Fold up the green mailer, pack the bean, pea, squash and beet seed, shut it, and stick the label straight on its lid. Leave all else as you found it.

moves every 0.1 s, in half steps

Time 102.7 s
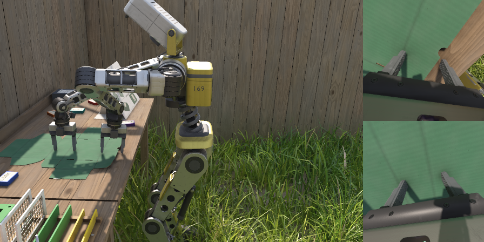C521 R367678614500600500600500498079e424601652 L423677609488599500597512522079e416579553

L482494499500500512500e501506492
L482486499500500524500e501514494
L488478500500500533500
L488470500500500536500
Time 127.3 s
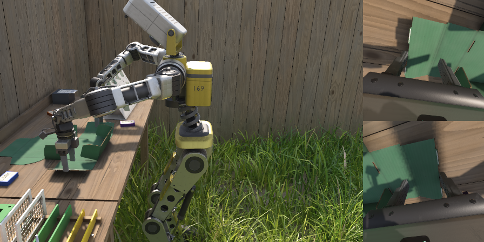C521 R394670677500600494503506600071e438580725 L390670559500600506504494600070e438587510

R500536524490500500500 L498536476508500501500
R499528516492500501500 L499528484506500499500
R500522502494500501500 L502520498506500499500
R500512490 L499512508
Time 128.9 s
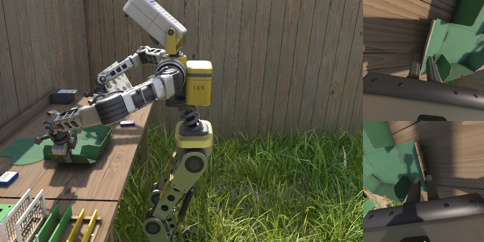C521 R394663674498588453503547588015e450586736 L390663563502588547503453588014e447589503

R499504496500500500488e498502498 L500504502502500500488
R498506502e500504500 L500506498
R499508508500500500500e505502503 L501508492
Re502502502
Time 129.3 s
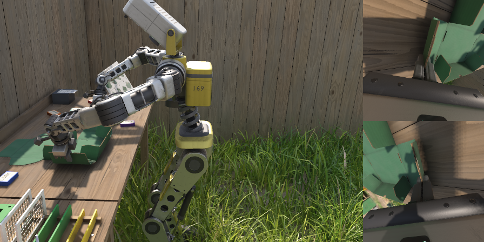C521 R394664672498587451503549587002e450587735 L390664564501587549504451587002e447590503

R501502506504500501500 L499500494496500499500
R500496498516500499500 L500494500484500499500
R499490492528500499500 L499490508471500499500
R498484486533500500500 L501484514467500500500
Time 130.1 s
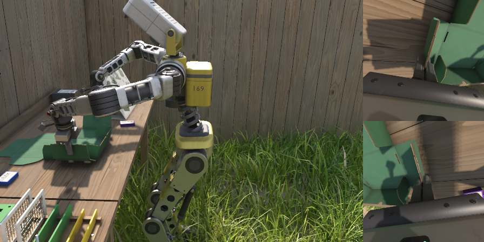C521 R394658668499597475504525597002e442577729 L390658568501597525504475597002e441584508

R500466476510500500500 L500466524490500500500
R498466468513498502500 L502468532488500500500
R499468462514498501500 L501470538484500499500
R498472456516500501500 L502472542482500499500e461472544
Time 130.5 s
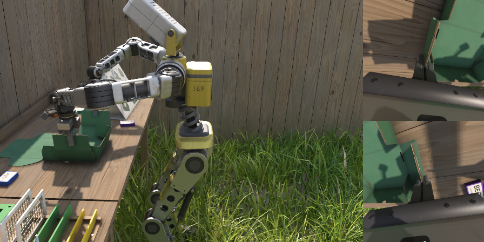C521 R394651662500599485504515599002e437572723 L390651574500599515504485599002e435580513

R497476452518500501500 L503476548482500499500e460470550
R496482446522498500500 L502480555480500500500
R498488445522498500500 L502486557478500500500
R500494464514500501500 L500492536486500499500
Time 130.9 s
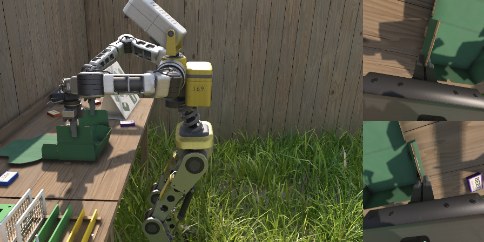C521 R393647652500600500504500600002e428567708 L390647584500600500504500600002e426574526

R500502490498498500500 L501500508502500498500
R501510526472498501500 L499506474528498497500
R502516557450498503500 L498512445550498495500
R502524567443500502500 L498520433556500496500
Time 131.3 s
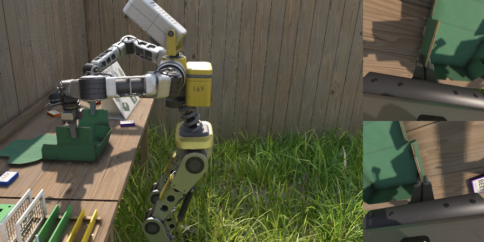C521 R393647655500599486503514599002e434571718 L390648581500599514504486599002e432578516

R504528564445500502500e583556601 L500526435554500496500
R503534560450500503500e572554572 L500534441550498497500
R502536555458500504528 L497536448542498498528
R500526535474500503500 L498526466524500500500
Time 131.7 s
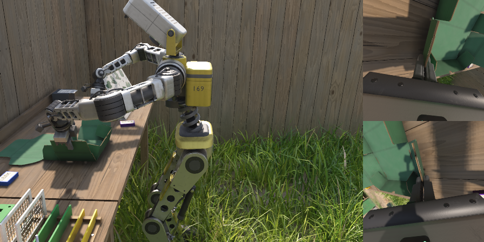C521 R394654668499587450503550587020e450583735 L390654568502587550503450587007e447588503

R499512516 L499512486508500501500
L500504498
hold
hold
hold
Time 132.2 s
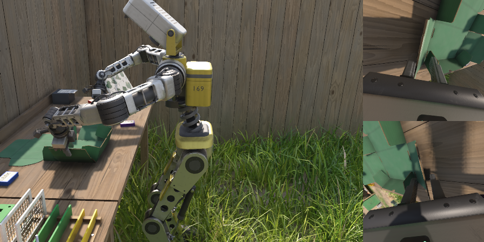C521 R394656670498585447503553585030e451584737 L390656566502585553503447585030e448589502

hold
hold
R501470514506500499504 L500472488496500501503
R498440525512500500508 L498444478490500500508
R481432506518500499500 L490434490483500495500e485462507
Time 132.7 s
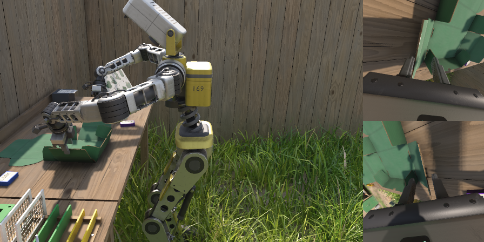C521 R394649673498587451503549587038e453581737 L390650564502587550503450587038e450587501

R459448477526500495500 L479444516476502490503
R440468450531498492500 L463464545471504487500
R433484433531498490504 L457484567469506483504
R429502432531498490500 L454500573466506482500
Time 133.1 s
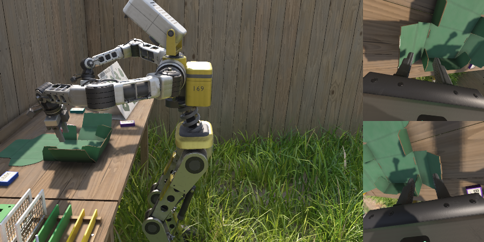C521 R382641663503595470504530595042e437574723 L383641572511594531502468595045e435580513

R428516440531498492500e418494373 L454512569466504482503
R433534453529498493500e434508372 L451528558471504483500
R437548465525498493500 L453542545473504485500
R444552473521498494500 L459546534477504488500
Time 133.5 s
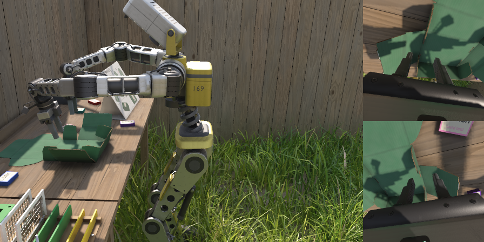C521 R367647653510599491504509600042e422577695 L373647585525596508502491600048e419581541

R451548478518498497503 L466542526480504491500
R469530487512500500500 L480528514487502496500
R489514496 L493512505496500499503
L498502498
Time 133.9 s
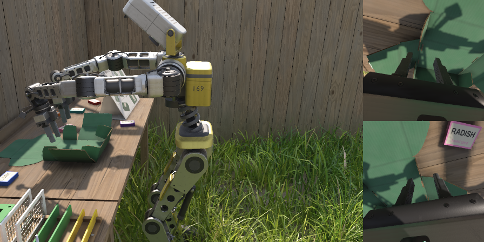C521 R361654649512599500504500600045e419584679 L368653588530595499504500600051e415586558

hold
hold
hold
R500530490500500500495 L503510495
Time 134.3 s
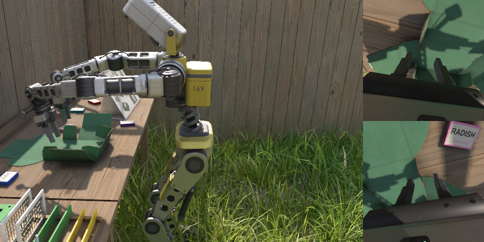C521 R361654650512599500504500600045e419584679 L368653588530595499504500600051e415587558

R498560478 L505520493
R499572482 L507526493
R499564492 L507524493
R500550498 L507524493
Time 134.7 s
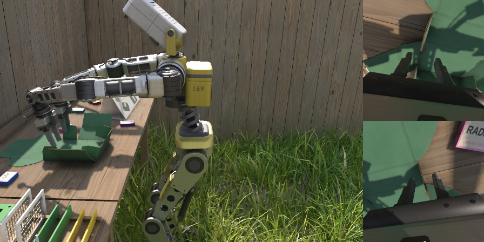C521 R361668647512599500504500600040e419594671 L369658587530595499504500600051e416589555

R499534496 L507526493
R500516498 L507526493
R500506498500500500460 L507522493
R499500496 L505514495
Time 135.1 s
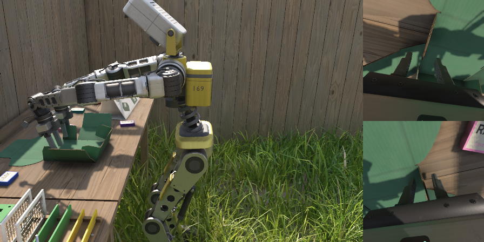C521 R361672646512599500504500600037e420598667 L371662585530595499504500600051e416591553

R500498490
R497496494501500508500
R502494498501500516500
R507490503500500524500
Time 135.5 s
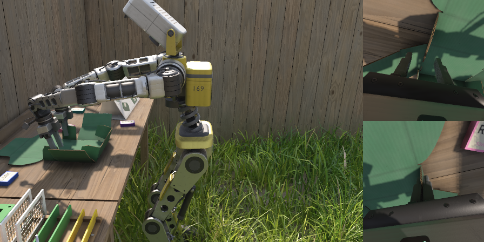C521 R360671645506600501504499600002e419594673 L371664585530595499504500600051e416592553

R510488500499500531500
R512486498501500536500
R514486498501500540500
R518486499502498542500e511450547
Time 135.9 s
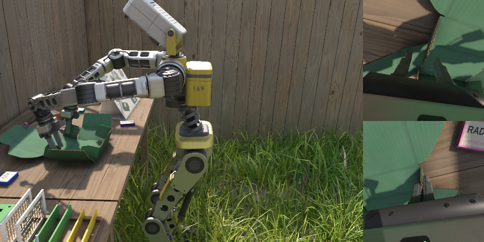C521 R363668645480598501505500600002e420582689 L371664585530595499504500600051e416592553

R520488498502498544500e512472543 Le497492505
R520490498502500544500e511490539
R518490497502500542500e506500523
R514494498501500538500 L500500500500502500500
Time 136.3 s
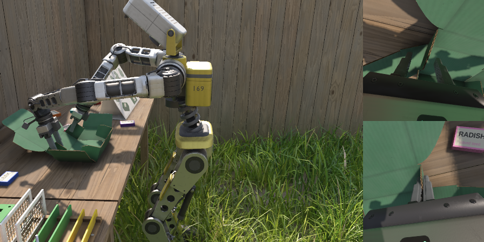C521 R367666645451587502504500600002e422578697 L371663585530596499504500600051e416590553

R510496498501500530500
R506498499501500518500
L500500502500500500460
L499500508500500500460
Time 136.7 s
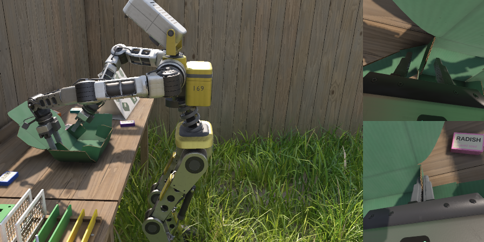C521 R369665644439579503504500600002e422579698 L371663585530595499504500600049e416590554

L500500512500500500460
L500502510500500500482
R498502502500500502540
R497502509
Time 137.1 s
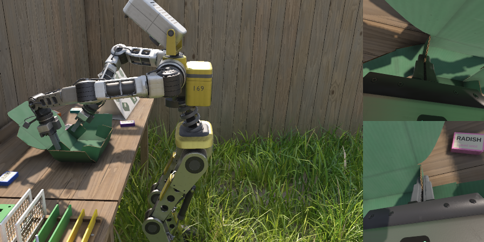C521 R369665644439579502504500600011e422579698 L371663587530596499504500600002e416591555

R502502512
R519502507500500500500 L502502498499500506500
R537502501500500498500 L506502499501500514500
R551504499 L512504498501500526500
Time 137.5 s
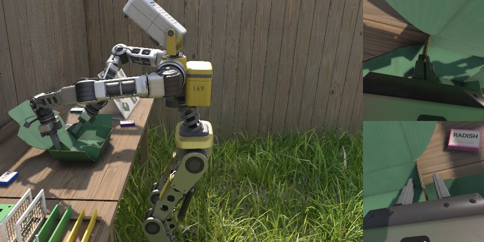C521 R373666646439579502504500600042e423579700 L372663587526597499504500600002e416589551

R555508498499500496500 L516506497500500535500
R557508498501500494500 L520508496501500540500
R555508498 L522510496500500545500
R555510498499500496500 L522514496500500547500
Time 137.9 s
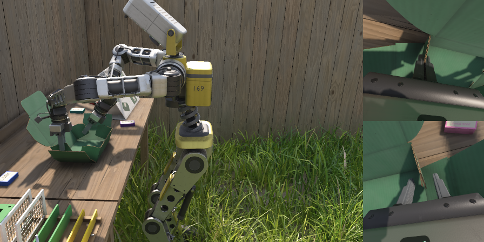C521 R385667645441581503504500600042e424580702 L376664586496600500504500600002e421583535

R553512499499500496497 L522514498502500544500
R546510498e499508494 L522516498502500542500
R536510498e497504494 L518518499501502538500e512500477
R520506498 L514516499500502533500
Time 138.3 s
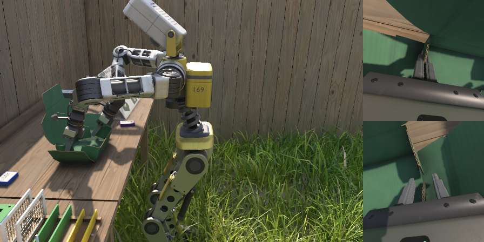C521 R395669645443582502504500600039e424582702 L380666586463593502504500600002e425581527

R504504501500500500491 L510512500500500522500
R492512499 L506510501500500512500
R482516499500500500492
R477520498
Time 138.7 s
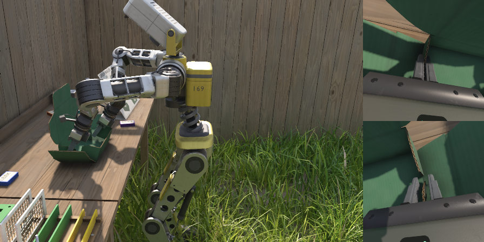C521 R394671645443582502504500600022e423583701 L381668586453588502504500600002e426583525

R475520498500500500492
R481522495
R485526495
R493524495
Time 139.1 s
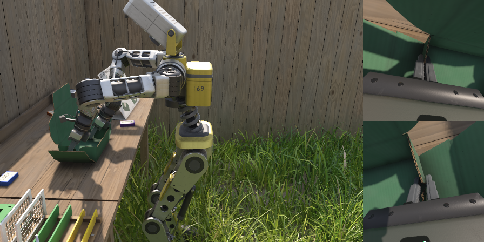C521 R389674644443582502504500600014e423584700 L381668586453588502504500600002e426583526

R499522496500500502486
R504520497
hold
hold
hold
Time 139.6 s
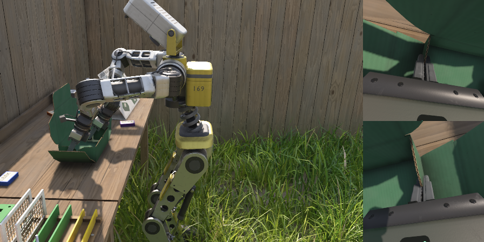C521 R388674643444583502503500600003e423584699 L381668586453588502504500600002e426583526

hold
L498502500500500500500
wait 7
R505516503 L498502500500500500528
R505514503 L500496500
R504512501 L504468499
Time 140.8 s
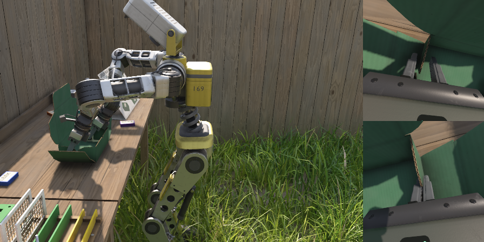C521 R388674643444583502503500600003e423584699 L382667586453588502504500600029e426583525

R504510501 L508434499502500498500
R504508501 L514412489506502491500
R502506502 L517408472511502480500
L519420448524502463500e566484425
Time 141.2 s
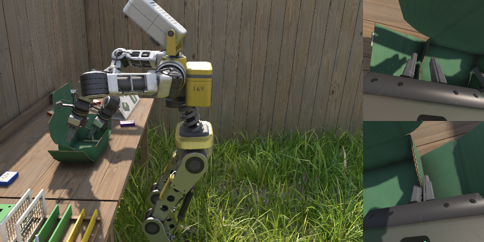C521 R388674643443582502504500600003e423584699 L385648582463593508505493600030e432574518

R502506502500500502500 L522436429535502447500e575518419
L519454411545500445500
R502506502 L516468408550496450496
L508488407550490461500
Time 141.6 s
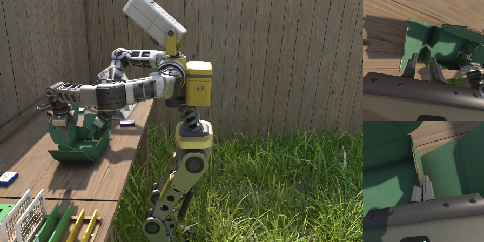C521 R388674643444583502504500600003e423584699 L389639563498592540494460592026e448578502

L500508413546484473496
L496520421540482483500
L496520434532482486500
L497514460519488493500
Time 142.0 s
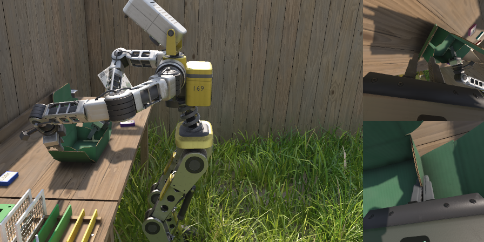C521 R388674643444583502504500600003e423584699 L388642548503579562478440577024e455585498

L499506486508496499500
hold
hold
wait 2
L498500502
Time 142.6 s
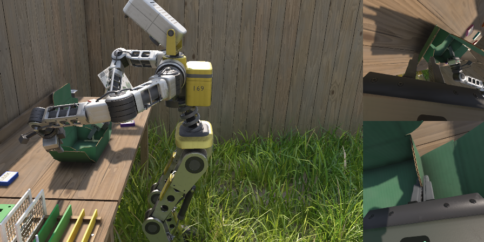C521 R388674643444583502504500600003e423584699 L388643546502576565476438574024e456585497

hold
L498502502
hold
L500502500500500498500
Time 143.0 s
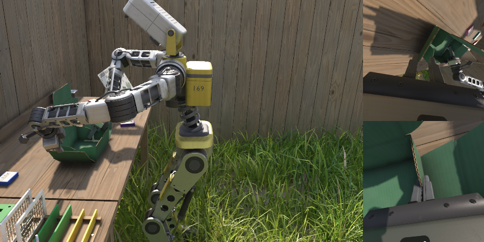C521 R388674643444583502504500600003e423584699 L388643547502576565477438575024e456585497

L500500500
L500516500502500500500
L500552498508500501500
L498576502513502502500
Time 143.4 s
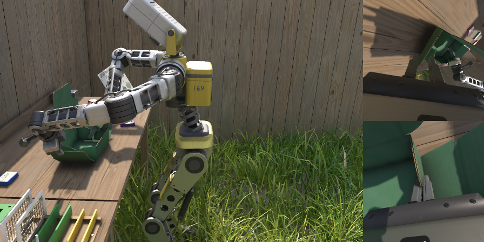C521 R388674643444583502504500600003e423584699 L388648547503575566476436573024e455587498

L501578516513506504500e478530514
L500562536509508506518
L502540555504510511500
L504522564502512514530
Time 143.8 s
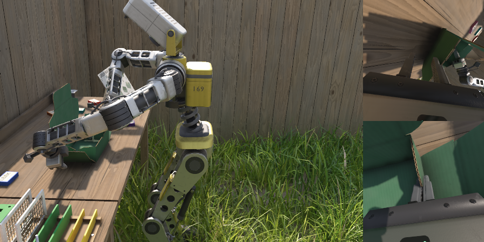C521 R388674643444583502504500600003e423584699 L388661554503570572484430569042e451593501

L504508566501514514500
L504500564501514514500
L504496558501514514500
L506498554500510510500e487496508
